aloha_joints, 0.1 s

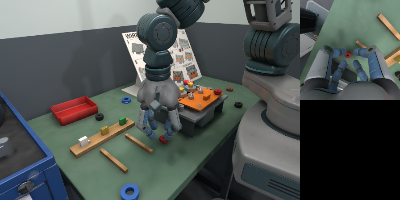R joints 51 -109 23 111 2 49 72, 359 162 55, -1 -7 -100, 96 -27 1, 36, tips 0 -28 157, 28 0 158, 0 27 157, -27 0 157. Torso joints 573. Base. Camera 133 524 364, 52 -72 -45, -82 -58 -1
[0.886, -1.897, 0.404, 1.945, 0.039, 0.855, 1.260, 0.22, 0.000, -0.028, 0.157, 0.028, 0.000, 0.158, 0.000, 0.027, 0.157, -0.027, 0.000, 0.157, 0.573, 0.000, 0.000, 0.000]

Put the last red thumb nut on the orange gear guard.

[0.884, -1.876, 0.366, 1.994, 0.017, 0.814, 0.918, 0.22, 0.000, -0.028, 0.157, 0.028, 0.000, 0.158, 0.000, 0.027, 0.157, -0.027, 0.000, 0.157, 0.573, 0.000, 0.000, 0.000]
